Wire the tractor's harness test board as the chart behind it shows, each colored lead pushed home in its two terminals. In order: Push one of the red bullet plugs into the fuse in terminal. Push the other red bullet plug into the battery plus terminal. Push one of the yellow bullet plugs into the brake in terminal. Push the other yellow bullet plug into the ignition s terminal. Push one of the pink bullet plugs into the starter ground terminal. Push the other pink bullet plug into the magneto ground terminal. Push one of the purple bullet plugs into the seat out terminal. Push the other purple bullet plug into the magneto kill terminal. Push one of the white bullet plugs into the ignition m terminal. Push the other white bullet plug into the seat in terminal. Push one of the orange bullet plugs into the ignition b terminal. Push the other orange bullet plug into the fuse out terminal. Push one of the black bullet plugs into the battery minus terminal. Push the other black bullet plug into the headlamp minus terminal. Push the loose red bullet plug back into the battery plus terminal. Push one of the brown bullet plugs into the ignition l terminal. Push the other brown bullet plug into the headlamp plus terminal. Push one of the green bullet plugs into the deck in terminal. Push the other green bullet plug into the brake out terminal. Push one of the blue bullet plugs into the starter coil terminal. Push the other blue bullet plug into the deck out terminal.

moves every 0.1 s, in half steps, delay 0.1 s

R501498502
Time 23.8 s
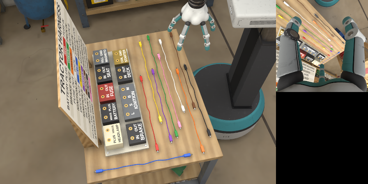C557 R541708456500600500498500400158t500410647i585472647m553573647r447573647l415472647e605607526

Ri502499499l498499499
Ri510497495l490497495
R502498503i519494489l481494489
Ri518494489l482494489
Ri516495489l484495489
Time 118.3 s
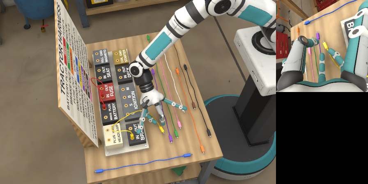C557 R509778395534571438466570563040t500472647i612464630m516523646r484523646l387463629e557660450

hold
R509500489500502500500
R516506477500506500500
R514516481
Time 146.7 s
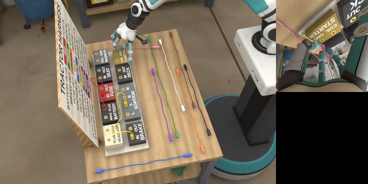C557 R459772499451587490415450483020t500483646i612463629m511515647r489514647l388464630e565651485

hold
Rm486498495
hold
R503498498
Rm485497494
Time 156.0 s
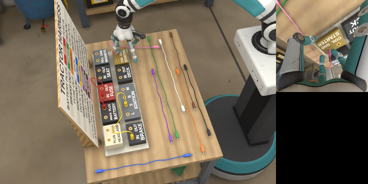C557 R467772500493600499402493481059t500463646i612463629m522530647r478530646l388464630e558658482

R509434503504508481500t500505500m497496500r503496500
R521424510504508478500t500505500m497496500r503496500
R544434519503506479500t500505500m497496500r503497500
R562460528503506479500t500507497i500500501m496494497r504494498
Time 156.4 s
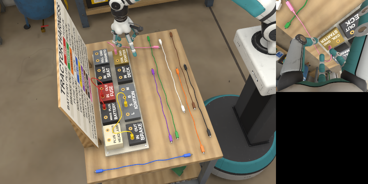C557 R471758501508600501401508487046t500469646i612463629m518525647r482525646l388464630e559656482

R572492531503508479500t500501500m499499500r500499500
R575522532503508479500t500503499m498497499r501498499
R573540530501508480500t500510497i496501503m495492497r505493497l501501501
R571546530500508478500t500499500i500501500m500500501r500501500l499500499
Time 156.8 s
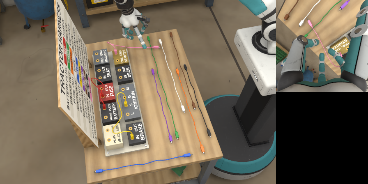C557 R487759508523597502403523493038t500474645i613463629m516522646r484522646l388464630e562654485

R567552527502506477500t500496501i501500499r499502501
R562556523503506479500t500493503l497499497
R550558517501508480500
R538554510500508478500m501501500
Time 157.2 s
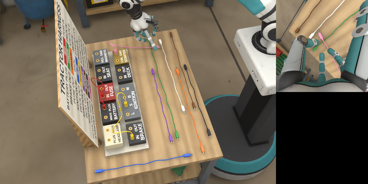C557 R501771514538592501408538498039t500472646i613464629m516522647r484522646l389464631e559659489

R525540505499506481500
R514524503500504486500
R507510500
R504504499
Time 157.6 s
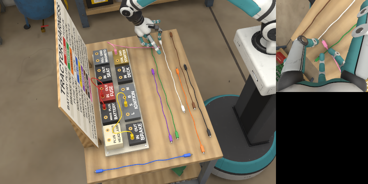C557 R506779515550587499413550502040t500472647i613463629m516522647r484522646l389464631e555666490

R503498501500500500500
R503498501
hold
hold
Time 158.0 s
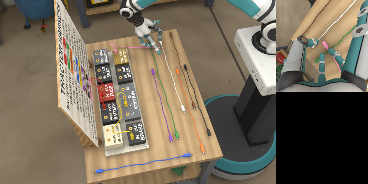C557 R506779515550587499413550502040t500472647i613463629m516522647r484522646l389464631e555666490

R512502497500502500500
R523508494500504500500
R519516497500504500500
R509524499
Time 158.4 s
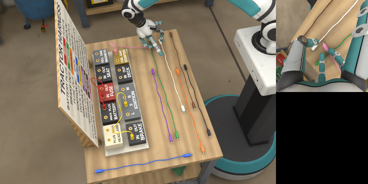C557 R509781514550587498414550504040t500472647i613463629m516522647r484522646l389464631e555666491

R504526499
R502522499
R502516499
R502510499
